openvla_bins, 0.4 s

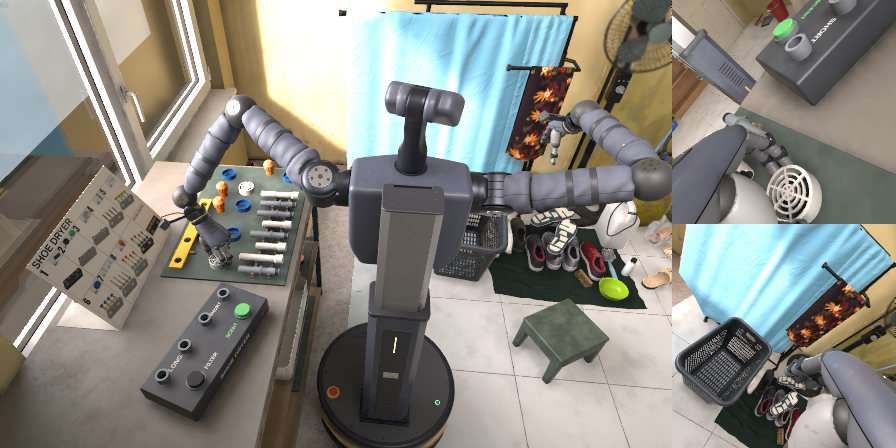R 682 -236 1451, 1 72 70, 11 -69 71, 96, tips 15 -12 123, 21 106 124, 4 106 125, -13 107 122, -28 104 102. L -378 109 1446, 1 72 70, -81 -41 43, 50, tips 15 -14 124, 24 -79 125, 7 -79 125, -10 -40 60, -21 -40 55. Base. Camera 1113, -1 -72 -70

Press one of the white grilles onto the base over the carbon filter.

128 128 128 128 128 128 255 128 128 128 128 128 128 128 128 128 128 128 128 128 128 128 128 113 105 128 128 128 93 128 128 128 128 128 128 128 128 128 128 128 127 128 127 127 128 128 128
